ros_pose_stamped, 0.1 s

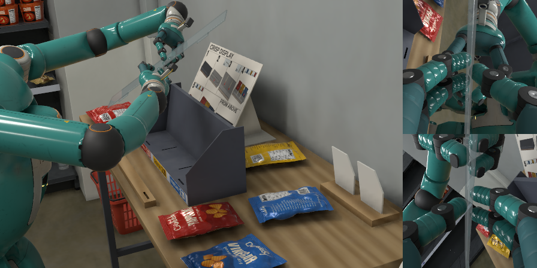R 453 160 275, 5 100 7, 68 2 -73, 2, tips 0 -11 145, 12 9 147, -12 7 146. L 490 169 308, -20 -89 -40, -67 -17 72, 0, tips 0 8 145, 12 -7 147, -12 -7 147. Base. Camera 467 -1375 672, 6 93 -36, 99 -10 -7
right_pose: {position: {x: 0.4531, y: 0.1598, z: 0.2748}, orientation: {x: -0.642, y: -0.235, z: -0.283, w: 0.673}}
right_gripper: {position: 0.0021}
right_thumb: {thumb_x: 0.0000, thumb_y: -0.0113, thumb_z: 0.1449}
right_index: {index_x: 0.0115, index_y: 0.0085, index_z: 0.1466}
right_middle: {middle_x: -0.0115, middle_y: 0.0073, middle_z: 0.1463}
left_pose: {position: {x: 0.4897, y: 0.1695, z: 0.3077}, orientation: {x: 0.755, y: -0.359, z: 0.119, w: 0.536}}
left_gripper: {position: 0.0000}
left_thumb: {thumb_x: 0.0000, thumb_y: 0.0083, thumb_z: 0.1449}
left_index: {index_x: 0.0115, index_y: -0.0068, index_z: 0.1465}
left_middle: {middle_x: -0.0115, middle_y: -0.0066, middle_z: 0.1466}
base: {forward: 0.0000, left: 0.0000, turn_left: 0.000}

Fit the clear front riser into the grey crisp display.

right_pose: {position: {x: 0.4529, y: 0.1598, z: 0.2749}, orientation: {x: -0.642, y: -0.235, z: -0.283, w: 0.673}}
right_gripper: {position: 0.0104}
right_thumb: {thumb_x: 0.0000, thumb_y: -0.0167, thumb_z: 0.1444}
right_index: {index_x: 0.0115, index_y: 0.0150, index_z: 0.1461}
right_middle: {middle_x: -0.0115, middle_y: 0.0144, middle_z: 0.1458}
left_pose: {position: {x: 0.4895, y: 0.1693, z: 0.3080}, orientation: {x: 0.755, y: -0.359, z: 0.119, w: 0.536}}
left_thumb: {thumb_x: 0.0000, thumb_y: -0.0136, thumb_z: 0.1329}
left_index: {index_x: 0.0115, index_y: 0.0111, index_z: 0.1377}
left_middle: {middle_x: -0.0115, middle_y: 0.0112, middle_z: 0.1378}
